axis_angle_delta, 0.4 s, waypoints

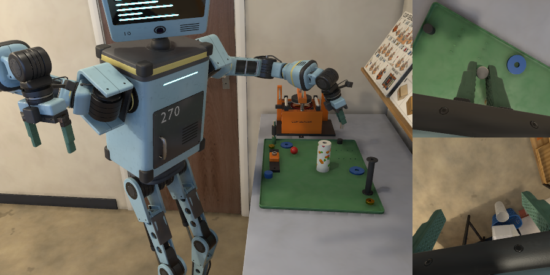R 126 -498 1234, 0 1 -100, 97 26 1, 110. L 463 601 973, 27 29 -92, 72 -70 0, 15. Base. Camera 990 -883 1627, -60 68 -43, 77 64 -7

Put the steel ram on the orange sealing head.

right position: 0.0 0.0 0.0; rotation: -0.96 -0.25 -0.07 0.1
left position: -11.6 8.4 5.7; rotation: 0.02 0.03 1.00 11.4; gripper: 0.7
base: 0.0 0.0 0.0
